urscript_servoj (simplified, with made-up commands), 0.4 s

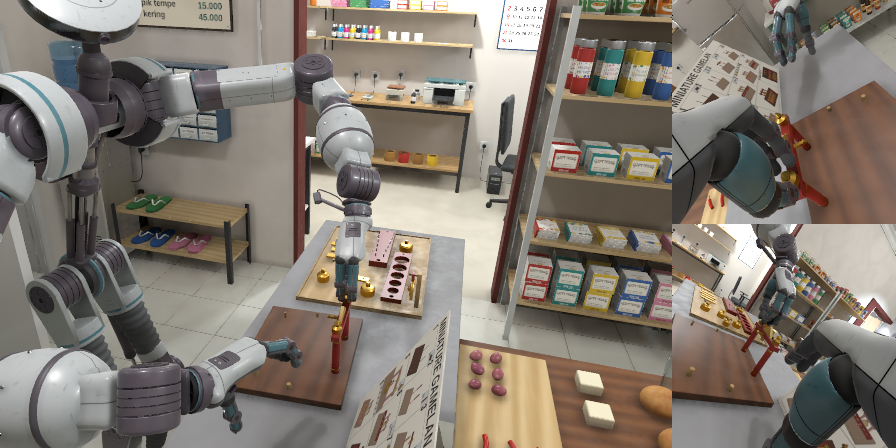R joints 22 50 -2 97 108 -66 -64, 620 -355 994, 22 43 -87, 37 79 49, 119, tips 21 -14 152, 30 130 154, 6 130 154. L joints 113 32 -120 97 114 -28 -29, 685 -19 1017, 5 -3 -100, -23 97 -4, 19, tips 21 -38 153, 34 -78 155, 9 -78 155. Torso joints 544. Base. Camera 909 -969 1620, -24 88 -41, 96 28 4
right: servoj([0.3859, 0.8783, -0.0429, 1.6958, 1.8904, -1.1569, -1.1167])
right: rq_move(0)
right: set_thumb([0.021, -0.014, 0.152])
right: set_index([0.030, 0.130, 0.154])
right: set_middle([0.006, 0.130, 0.154])
left: servoj([1.9757, 0.5569, -2.0925, 1.6910, 1.9927, -0.4862, -0.5070])
left: rq_move(214)
left: set_thumb([0.021, -0.038, 0.153])
left: set_index([0.034, -0.078, 0.155])
left: set_middle([0.009, -0.078, 0.155])
set_torso([0.544])
set_base([0.000, 0.000, 0.0000])

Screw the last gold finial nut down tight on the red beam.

right: servoj([0.3869, 0.8782, -0.0447, 1.6957, 1.8886, -1.1565, -1.1154])
right: set_middle([0.006, 0.130, 0.155])
left: servoj([2.2184, 0.3974, -2.4498, 1.7794, 1.7644, -0.1599, 0.1200])
left: rq_move(213)
left: set_thumb([0.021, -0.039, 0.153])
